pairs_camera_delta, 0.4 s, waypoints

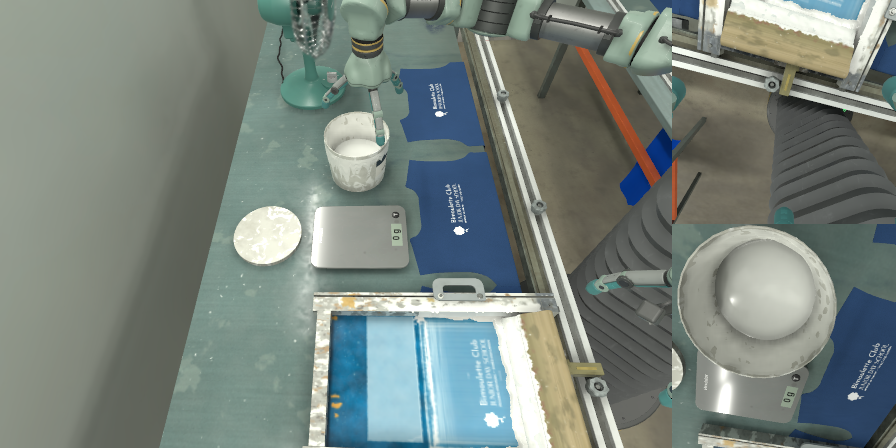R 72 -245 855, 8 57 82, 95 21 -24, 142, tips 0 -99 135, 85 49 136, -85 49 136. L 407 132 483, 8 56 82, -68 -58 46, 142, tips 0 82 147, 71 -41 147, -71 -41 147. Camera 775, -7 -56 -82

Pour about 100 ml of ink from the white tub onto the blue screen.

R: position x=-26 y=-3 z=+20 rotation rx=+0.2 ry=-1.8 rz=-2.5 thumb thumb_x=+0 thumb_y=+0 thumb_z=+0 index index_x=+1 index_y=+0 index_z=-1 middle middle_x=-1 middle_y=+0 middle_z=-1 | L: position x=+0 y=+0 z=+0 rotation rx=+0.0 ry=-0.1 rz=+0.0
